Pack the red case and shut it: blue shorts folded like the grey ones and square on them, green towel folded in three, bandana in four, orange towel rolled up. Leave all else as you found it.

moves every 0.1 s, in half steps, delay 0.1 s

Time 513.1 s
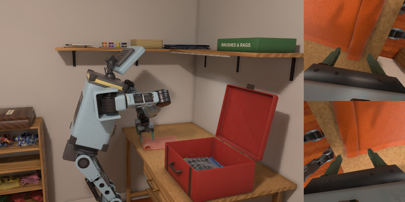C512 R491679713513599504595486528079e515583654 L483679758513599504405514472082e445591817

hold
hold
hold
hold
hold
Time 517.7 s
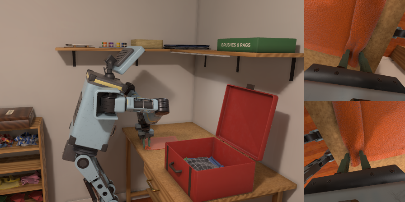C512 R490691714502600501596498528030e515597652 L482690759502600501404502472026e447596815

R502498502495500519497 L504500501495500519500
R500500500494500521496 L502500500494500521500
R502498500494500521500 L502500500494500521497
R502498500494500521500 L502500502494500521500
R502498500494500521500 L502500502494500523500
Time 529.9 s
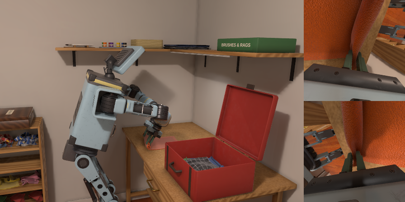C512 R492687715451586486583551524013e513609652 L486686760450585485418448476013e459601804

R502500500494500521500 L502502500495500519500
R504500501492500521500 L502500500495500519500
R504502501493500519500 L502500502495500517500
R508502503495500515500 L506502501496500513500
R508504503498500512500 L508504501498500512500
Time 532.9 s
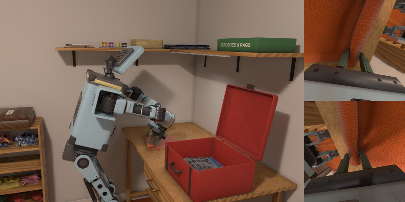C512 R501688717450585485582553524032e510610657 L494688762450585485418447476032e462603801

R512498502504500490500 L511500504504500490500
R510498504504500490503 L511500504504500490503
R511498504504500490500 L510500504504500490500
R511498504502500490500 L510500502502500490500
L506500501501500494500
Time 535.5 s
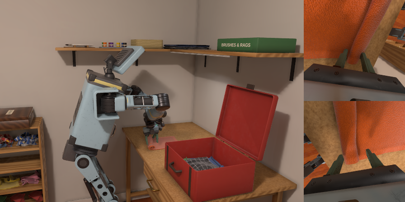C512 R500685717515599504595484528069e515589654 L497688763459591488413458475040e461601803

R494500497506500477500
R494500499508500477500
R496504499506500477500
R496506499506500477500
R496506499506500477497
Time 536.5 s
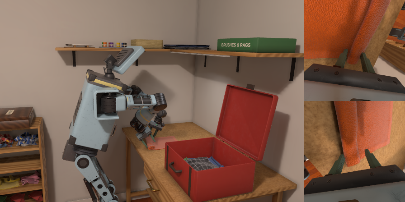C512 R498687716551585515582447524058e510592664 L497688763459591488413458475040e461601803

R502506500500500502496
R502506500
R502506500500500500496
R502506500
R502506500500500500496
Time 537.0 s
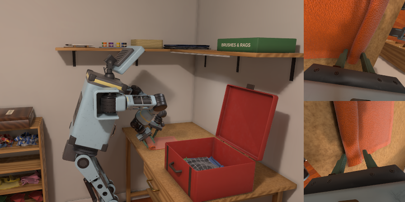C512 R498689716550585515582448524050e511593663 L497688763459591488413458475040e461601803

hold
R500502500500500500497
R500500500
hold
L500500500500500498504
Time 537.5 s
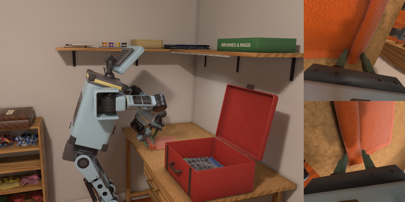C512 R498689716550585515582448524043e510594663 L497688763459591488413458475040e461601803

L500498500501500492500
L500494502504500489505
L498492502504500487500
L498492500505500485505
L500490500505500485500
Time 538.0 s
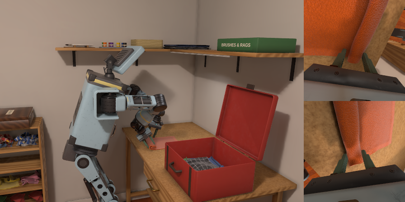C512 R498689717550585515582448524043e511593663 L497686763469595491409468473054e458598806

L500490498505500485505e489478514
L498492498505500485500
L498492500505500485500
L496496499505500481500
L494500499506500479505
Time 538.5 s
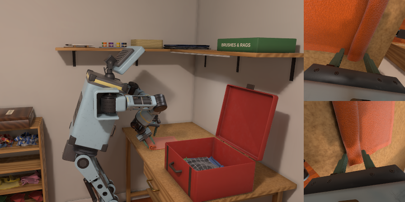C512 R498689717550585515582448524043e511594663 L497684763485599496405485472059e454593810

L492500499506500479500
L492500497506500479503
L492500499506500479500
L492500499506500477500
L492500499506500477500
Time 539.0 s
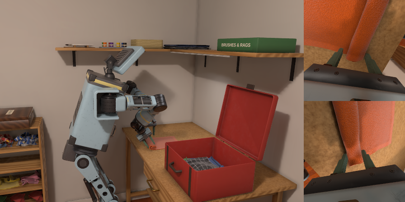C512 R498689717550585515582448524043e511594663 L494684763507600502404507472067e449592814

L490500496506500477505
L490500496506500479500e489502506
L492500497508500479500
L496502499508500477500
L494508499506500477497
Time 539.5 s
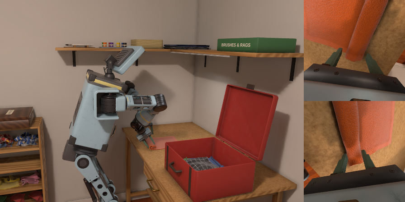C512 R498689716550585515582448524043e511594663 L492684762528596509408529473072e445594816

L496508499506500475500
L496506499506500475500
L496506499508500475500
L496506497508500477496
L498506498505500485500
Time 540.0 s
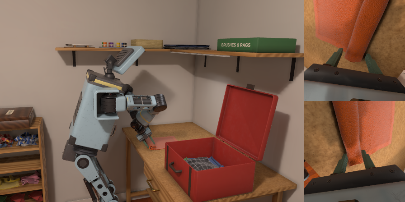C512 R498689717550585515582448524043e511594663 L491686762549586515418551476065e442602817

L500506500501500494496
L502506500500500498500
L502506500500500498496
L502506500500500498500
L502504502500500498496
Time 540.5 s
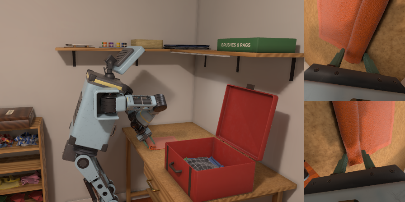C512 R498689717550585515582448524043e511594663 L492688762553584515420555476057e442604817

hold
L500502500500500500497
hold
hold
R502502500500500502497 L502502500499500508496
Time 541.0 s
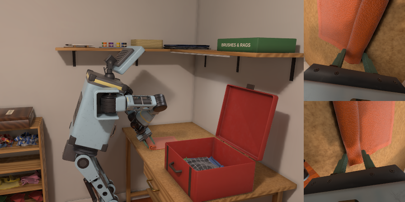C512 R498689717550585515582448524043e511594663 L492688762553583516420555476050e442605817

R504502501499500504500 L504504501496500513500
R504502501499500506496 L504506501495502515496e513478498
R504502501497500506497 L504506501495500517500
R506502501496500511500e503490494 L504502501495500517497
R506502501495500517500 L504500501495500519500
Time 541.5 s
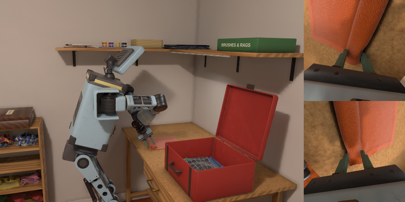C512 R499690717544589513585454525038e511592662 L493689762540591511413542475039e445600816

R504500501494500521500 L506500503495500519500
R502502500494500521500 L506500501495500519500
R504500501494500521500 L504500501495500519500
R504500501494500521497 L504500501495500519497
R504500501494500521500 L506500501495500519508
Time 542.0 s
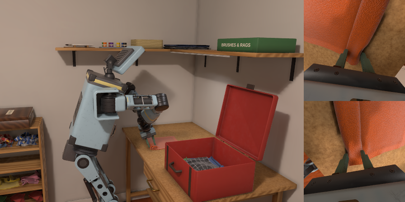C512 R500690717526596508592473527035e514591657 L494689762522597506407523473036e448595815

R502500500494500521500 L504500503495500519500
R502500502494500521500 L504498503495500519500
R502500500494500521500 L506498501495500519500
R502500500494500523500 L506500501495500519500
R502500500494500521500 L504502501495500519500
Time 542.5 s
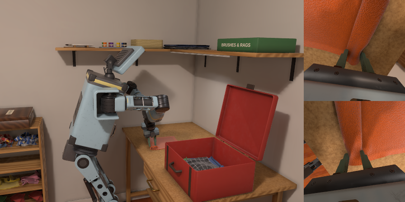C512 R501689717505600502596494528035e515593653 L495689763504600501404504472037e452593812

R504500501492500521500 L502502500495500519500
R504500501492500521500 L502502502495500519500
R502502500494500521500 L502502500495500519500
R504502501494500521500 L502500500495500519500
R504502501494500521500 L504500501495500519500
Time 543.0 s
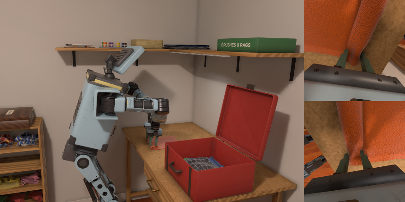C512 R502689718485599496595515528034e515598652 L496689763485599496405485472037e455595809

R504500501494500521500 L506500503495500519500e517504485
R502502500494500521500 L504500503495500519500
R502502500495500519500 L504500501495500517500
R502502500496500511500
R502504500 L502500500
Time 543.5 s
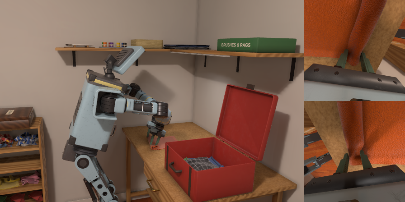C512 R503689718468594491591533527034e514604653 L497689763470595491409469473037e459597805

L502498500500500500500
hold
R500504500500500498503 L500502500500500500503
R500506500501500492500 L498502502503500492503
R498506498503500484504e504478499 L498502502505500485500
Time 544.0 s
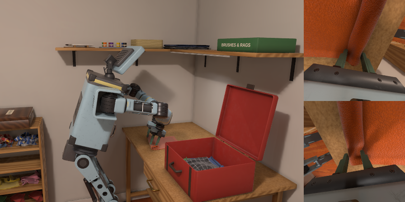C512 R502689718470595492591531527037e514603653 L497689763472596492408471473040e459597806

R496506497503500480500 L496502499505500483500
R496508497505500481500 L496504499505500483504
R496506497505500481500 L496502499505500483500
R498506498505500481500 L496500499505500483497
R498506500506500479500 L496504499505500481500
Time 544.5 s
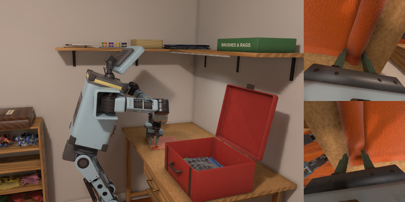C512 R502689718487599497595513528040e515597653 L495689763489599497405489472041e455594810

R498506500506500475500 L498504500506500479500
R500508500507500473500 L500504500506500479500e490492509
R500508500507500473500 L500504500506500479500
R500506500509500473500 L500504500506500479500
R500504500508500477496 L500504500505500481496
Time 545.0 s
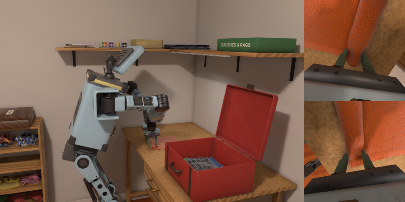C512 R501691717511599504595488528040e514591656 L495690763510600503404510472042e452593812

R500502500504500487500
R502502500501500496496 L502500500500500498496
R502500500498500502500
R502500500497500504496 L502498500500500502496
R502498500497500508500 L502498500499500508500
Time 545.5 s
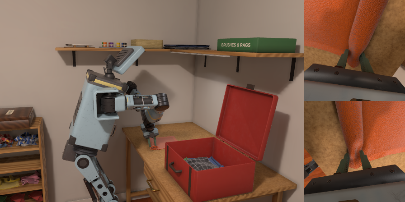C512 R501690718515599504595484528029e514590657 L495690763514599504405514472031e451593813

R502498500498500512496 L502498500498500512496
R502498500498500514500 L502496500496500511500
R500498500496500513496 L502496500496500510496
R500496500496500513500 L502496502498500512500
R500498500496500513496 L502496502498500512496
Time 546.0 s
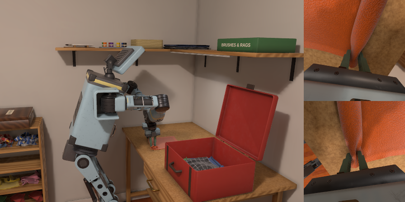C512 R502689718503600501596496528021e515592654 L496689763503600501404503472023e453592811

L502498500
R500500500 L500500498500500502497
hold
hold
R500500500500500498504
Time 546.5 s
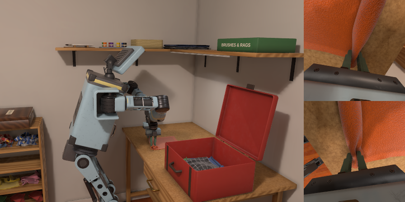C512 R502689718500600500596500528017e515593654 L496689763500600500404500472017e453592811

R502500500504500490500
R504498501508500479503e496476511
R504498501508500475500
R504496503506500475505
R502500502505500481500
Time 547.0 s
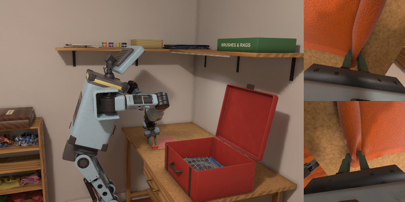C512 R502689718517598505594482528029e514588657 L496689763500600500404500472017e453592811

R502502500504500487505
R502502500502500490500
R502502500501500492505
R502504500501500492500
R502504500503500492500
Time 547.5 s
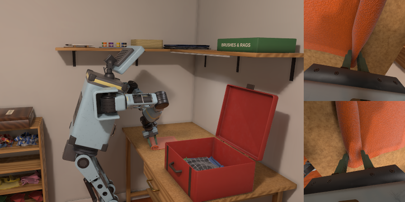C512 R503689718527596508592472527039e513588659 L496689763500600500404500472017e453592811

R502502500503500494500
hold
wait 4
R500502498
hold
hold
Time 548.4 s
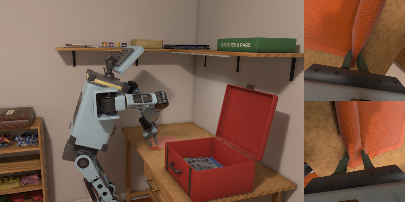C512 R503690718529595509591469527039e513588659 L496689763500600500404500472017e453592811

hold
R502502500497500504497
R502506500497500508500
R502508500498500510500
R502506500498500512497
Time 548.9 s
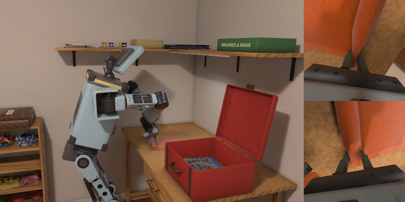C512 R503691718525597508593474527036e513589658 L496689763500600500404500472017e453592811

R502504500495500515500
R504502501495500517500
R504500501495500517500
R502500500495500519497
R502500500495500519500
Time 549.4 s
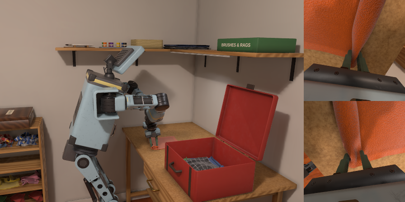C512 R504691718510599503596490528031e514591655 L496689763500600500404500472017e453592811

R502500502495500519497
R502500502494500521500
R502502500494500523500
R502502500494500525500
R500500500494500525500
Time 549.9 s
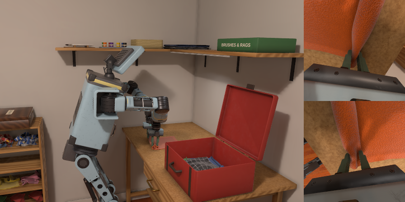C512 R505690718489599497595511528028e515596654 L496689763500600500404500472017e453592811

R500498500494500525500
R500498500494500525497
R500498502492500523496
R502498502492498521500
R500500500498498514503
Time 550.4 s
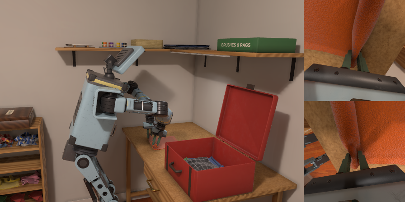C512 R506689719468594490590534527024e513603656 L496689763500600500404500472017e453592811

hold
hold
hold
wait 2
R500502500502502488503
R498504500506502479504e509468493
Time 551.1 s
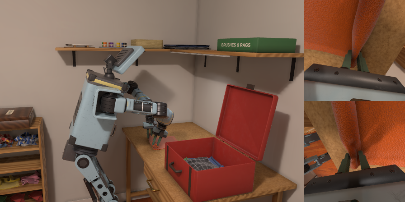C512 R506690718467594491590534527027e513603655 L496689763500600500404500472017e453592811

R498504500506500475500
R498502500506500475500
R498504500506500475500
R500504500506500477500
R500504500506500477500
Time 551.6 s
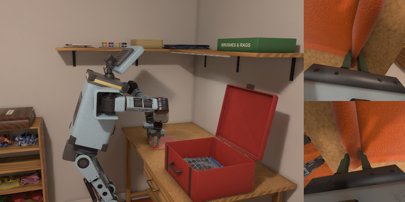C512 R505690718490599497596511528031e514594655 L496689763500600500404500472017e453592811

R502504500506500477500
R502504500508500477500
R502504500506500479496
R502502500502500490500
R504500501499500504496
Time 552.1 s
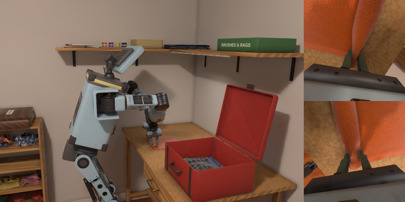C512 R505691718510600503596490528028e514589657 L496689763500600500404500472017e453592811

R504500501498500510500
R504500501496500510496
R504500501497500508500
R504500501499500506497
R504500501499500506500
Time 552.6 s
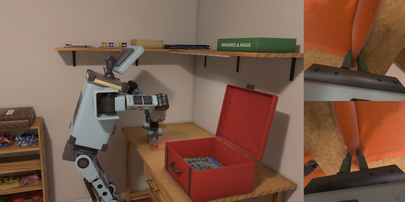C512 R505691719502600501596498528020e514591656 L496689763500600500404500472017e453592811

R504502499497500506496
R502502498497500506500
R502502500499500506500
R502502500499500504500
hold
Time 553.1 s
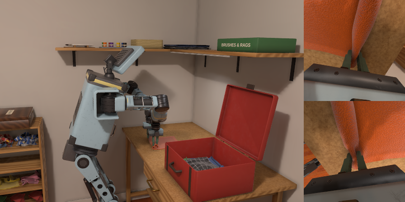C512 R506690719497600499596503528016e514592655 L496689763500600500404500472017e453592811

hold
R500502500500500498497 L500500502500500500497
R500500500500500498506 L500498502500500500496
R500500500500500498500 L500498500
R500500498500500498500 L498498500
